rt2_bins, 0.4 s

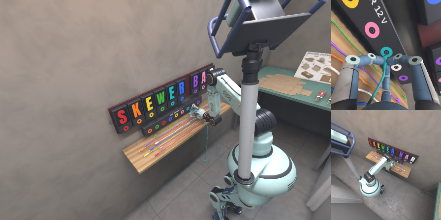R 540 -112 868, 99 0 -11, 5 -87 49, 6, tips 0 -14 132, 8 5 133, -8 6 132. Base. Camera -244 711 1661, 68 -47 -56, -62 -78 -10

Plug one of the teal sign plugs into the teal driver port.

0 128 128 128 128 128 128 214 128 128 128 128 128 128 128 128 128 128 128 128
